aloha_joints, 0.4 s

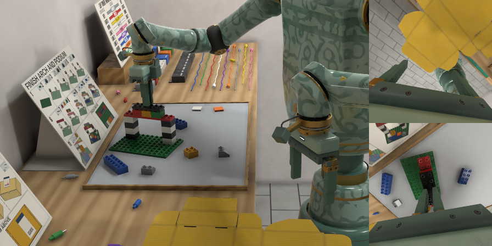R joints 30 47 -18 100 107 -140 120, 437 -388 146, -1 0 -100, -71 -70 1, 12. L joints 44 75 -54 133 105 -106 88, 318 320 168, 0 0 -100, -1 -100 0, 110. Torso joints 386. Base. Camera 905 1207 736, -32 -87 -37, -93 36 -6
[0.762, 1.313, -0.944, 2.327, 1.838, -1.855, 1.531, 1.00, 0.528, 0.820, -0.307, 1.750, 1.869, -2.440, 2.090, 0.11, 0.386, 0.000, 0.000, 0.000]

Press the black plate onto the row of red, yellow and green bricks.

[0.769, 1.302, -0.947, 2.322, 1.845, -1.869, 1.540, 1.00, 0.490, 0.776, -0.280, 1.714, 1.776, -2.398, 2.014, 0.11, 0.386, 0.000, 0.000, 0.000]
